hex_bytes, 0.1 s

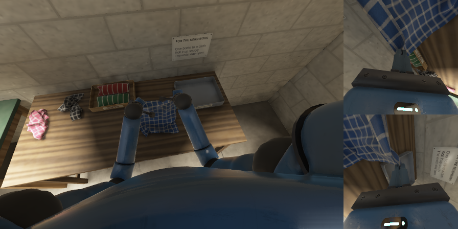R 22 662 483, -13 74 66, -13 -67 73, 3. L -194 673 439, -13 74 66, -60 47 -65, 2. Base. Camera 928, 0 88 48, 100 0 0

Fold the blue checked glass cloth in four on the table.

80280B89F8097FE7FEF607F07E4894800800800F5F800800800
